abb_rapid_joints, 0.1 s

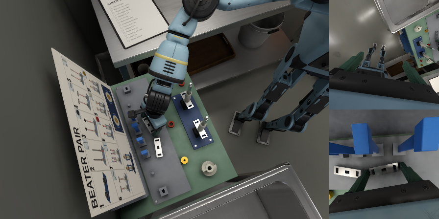R joints 78 71 -104 70 82 -42 46, 430 -630 802, 20 -16 -97, -63 -78 0, 87. L joints 118 0 -71 85 -74 110 -90, 360 -61 1255, 0 0 -100, 0 -100 0, 110. Torso joints 503. Base. Camera 623 -480 1629, -31 -13 -94, -34 94 -1
T_ROB_R: MoveAbsJ [78.0,70.7,-104.4,69.5,82.5,-41.8,45.8], vmax, fine, tool0;
T_ROB_R: g_MoveTo 86.8;
T_ROB_L: MoveAbsJ [118.1,0.1,-70.8,84.7,-73.9,110.1,-89.7], vmax, fine, tool0;
T_ROB_L: g_MoveTo 110.0;
Set_torso [502.6];
Set_base [0.0,0.0,0.0];

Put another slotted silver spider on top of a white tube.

T_ROB_R: MoveAbsJ [78.0,70.7,-104.4,69.6,82.3,-41.9,46.5], vmax, fine, tool0;
T_ROB_R: g_MoveTo 46.8;
Set_base [0.1,0.1,0.0];
